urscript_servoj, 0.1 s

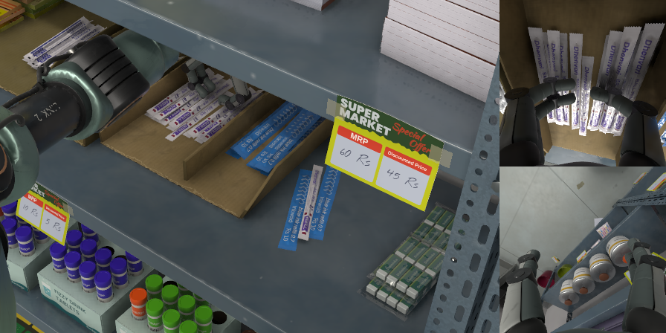R joints 55 0 57 0 -112 -90, 656 -237 40, 0 0 -100, 0 100 0, 126, tips 0 -75 146, 12 74 147, -12 74 147. L joints 44 60 32 -151 93 -93, 381 789 13, -12 12 -98, 70 -70 -17, 18, tips 0 18 129, 12 -17 130, -12 -17 130. Torso joints 718. Camera 260 -337 840, 12 75 -65, 99 -14 2
servoj([0.9596, 0.0008, 0.9951, 0.0001, -1.9538, -1.5713]) # right
rq_move(0) # right
set_thumb([0.000, -0.075, 0.146]) # right
set_index([0.012, 0.074, 0.147]) # right
set_middle([-0.012, 0.074, 0.147]) # right
servoj([0.7668, 1.0421, 0.5637, -2.6430, 1.6236, -1.6154]) # left
rq_move(218) # left
set_thumb([0.000, 0.018, 0.129]) # left
set_index([0.012, -0.017, 0.130]) # left
set_middle([-0.012, -0.017, 0.130]) # left
set_torso([0.718])

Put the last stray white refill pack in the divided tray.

servoj([0.9586, 0.0012, 0.9974, 0.0005, -1.9548, -1.5714]) # right
servoj([0.7435, 1.0683, 0.6302, -2.5854, 1.6856, -1.5608]) # left
rq_move(217) # left
set_thumb([0.000, 0.019, 0.129]) # left
set_index([0.012, -0.018, 0.130]) # left
set_middle([-0.012, -0.018, 0.130]) # left
